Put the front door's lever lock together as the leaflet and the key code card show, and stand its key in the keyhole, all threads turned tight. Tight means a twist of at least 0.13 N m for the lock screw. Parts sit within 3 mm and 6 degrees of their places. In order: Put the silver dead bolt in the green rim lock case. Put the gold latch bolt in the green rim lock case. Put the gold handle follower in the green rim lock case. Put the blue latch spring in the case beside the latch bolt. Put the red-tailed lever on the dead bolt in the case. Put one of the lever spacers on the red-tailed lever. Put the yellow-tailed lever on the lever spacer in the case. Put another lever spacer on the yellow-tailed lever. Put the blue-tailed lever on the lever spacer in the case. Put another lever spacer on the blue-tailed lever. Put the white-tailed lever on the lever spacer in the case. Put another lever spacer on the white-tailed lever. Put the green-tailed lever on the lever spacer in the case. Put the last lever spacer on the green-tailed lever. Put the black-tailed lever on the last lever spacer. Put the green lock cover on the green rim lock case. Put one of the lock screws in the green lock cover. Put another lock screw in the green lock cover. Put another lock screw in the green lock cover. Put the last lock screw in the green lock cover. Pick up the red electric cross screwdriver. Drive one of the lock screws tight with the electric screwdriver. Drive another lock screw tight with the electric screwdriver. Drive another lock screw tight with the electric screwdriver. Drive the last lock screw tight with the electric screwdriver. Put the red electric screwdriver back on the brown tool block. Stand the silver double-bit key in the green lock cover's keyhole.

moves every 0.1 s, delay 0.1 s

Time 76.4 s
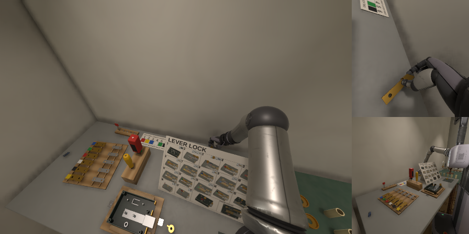C543 R556665351486597479464515592006t512528605i513555605m505538553r492535548e559557303

R482485504507501502500e523490487
R476480506509502502500e529490483
R472475506510501502500e535493479
R471472506511500502500
R472471505510499503500
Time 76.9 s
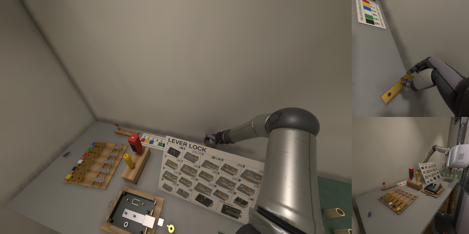C543 R548660354483598489466505594006t513528604i513555605m505538553r492536547e569554297

R473470505509499503500
R472467505509498503500
R468456506512497503500
R461440505515495504500e531522474
R456419504519493505500e522510477
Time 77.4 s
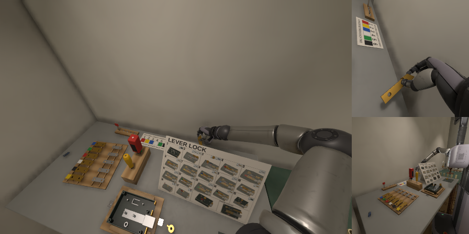C543 R536646357479598503464490593006t513528604i513555605m505538553r492536547e587560285

R459414500518492506500e512494482
R467422496515493505500e503478486
R475435493512494505500e501476487
R480438490511494504500
R483437487511494505500
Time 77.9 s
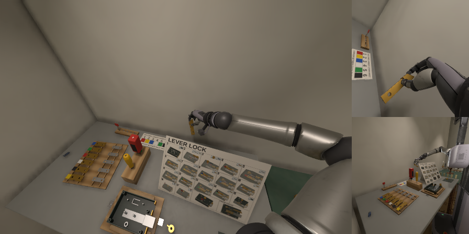C543 R519611358470592525456464582006t513528604i513555605m505538553r492536547e592558277

R486437485510494504500e510495481
R490445484509495504500e511503483
R493458486506496503500e509505487
R496475491504498502500
R498488496
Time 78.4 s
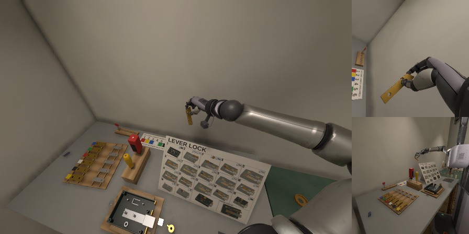C543 R514587352463586534453451573006t513528604i513555605m505538553r492536547e596555270

hold
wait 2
R498499499
R495499497500498500500
R489499495500496499500
R480498491499493499500
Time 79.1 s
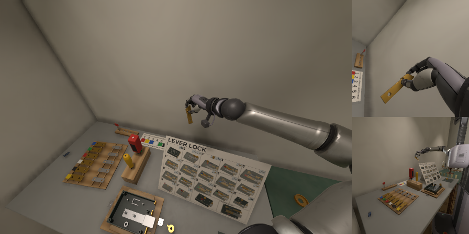C543 R514585352462586535453450572006t513528604i513555605m505538553r492536547e596555269

R470497486499490499500
R461497481498487499500
R452497476498484498500
R445497472498482497500e472471517
R439498467498481497500e465466517
